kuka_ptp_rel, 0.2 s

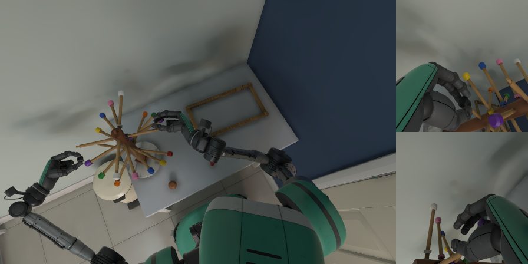R joints 41 18 -42 129 6 -70 136, 508 64 352, 45 89 -6, 83 -44 -34, 14, tips 15 32 125, 24 61 126, 6 61 125, -10 40 66, -21 39 59. L joints 34 38 20 71 101 -90 23, 533 372 267, -8 -99 -14, -99 6 15, 12, tips 15 -33 124, 24 -60 124, 6 -61 124, -10 -43 56, -22 -42 51. Torso joints 238. Base. Camera 175 61 1079, 31 -14 -94, -43 -90 -1

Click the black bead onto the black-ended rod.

L: PTP_REL {A1 4.58, A2 -1.07, A3 0.67, A4 -3.43, A5 3.63, A6 -0.11, A7 7.83}
L: GRIP(0.0)
L: SET_thumb({thumb_x 0.0, thumb_y -4.0, thumb_z -2.1})
L: SET_middle({middle_x 0.0, middle_y 2.0, middle_z -0.6})
